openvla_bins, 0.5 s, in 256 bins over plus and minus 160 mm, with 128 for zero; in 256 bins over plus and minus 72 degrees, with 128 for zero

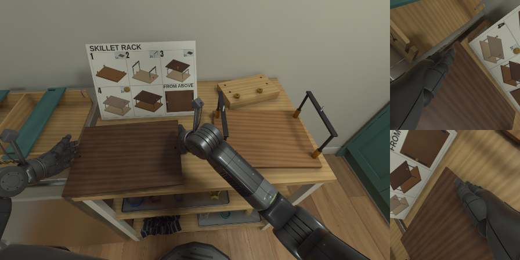R -115 26 640, -92 4 38, 38 6 92, 31, tips 56 104 74, 27 145 95, 4 154 101, -18 147 95, -40 126 82. L -349 63 618, 77 -15 62, 63 11 -77, 31, tips 56 -104 74, 27 -143 97, 4 -156 99, -18 -146 96, -41 -127 80. Base. Head 10 50. Camera 1118, 0 -64 -77

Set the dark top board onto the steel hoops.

128 99 93 128 128 128 78 128 128 128 128 129 127 129 127 130 129 127 128 128 128 127 128 99 93 128 128 128 74 128 128 128 128 128 128 128 131 131 129 128 127 128 131 130 128 128 128 128 128
